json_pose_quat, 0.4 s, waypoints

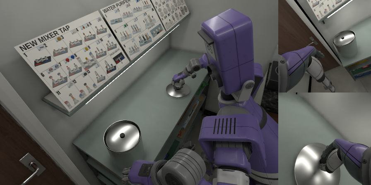R 402 -381 23, 0 0 -100, 98 17 0, 19, tips 15 28 124, 24 62 125, 7 62 125, -10 40 65. L 304 408 301, 0 0 -100, -100 0 0, 96, tips 15 12 123, 21 -106 124, 4 -106 125, -13 -107 122. Base. Camera 184 580 847, 38 -66 -65, -91 -41 -11
{"right": {"position": [0.402, -0.381, 0.023], "rotation": [0.002, -0.643, -0.766, 0.001], "gripper": 0.019, "thumb": [0.015, 0.028, 0.124], "index": [0.024, 0.062, 0.125], "middle": [0.007, 0.062, 0.125], "ring": [-0.010, 0.040, 0.065]}, "left": {"position": [0.304, 0.408, 0.301], "rotation": [0.000, 0.707, -0.707, 0.000], "gripper": 0.096, "thumb": [0.015, 0.012, 0.123], "index": [0.021, -0.106, 0.124], "middle": [0.004, -0.106, 0.125], "ring": [-0.013, -0.107, 0.122]}, "base": [0.000, 0.000, 0.000]}

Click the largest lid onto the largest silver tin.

{"right": {"position": [0.404, -0.374, 0.039], "gripper": 0.004, "thumb": [0.016, 0.040, 0.121], "index": [0.023, 0.057, 0.124], "middle": [0.006, 0.057, 0.123], "ring": [-0.010, 0.040, 0.061]}}
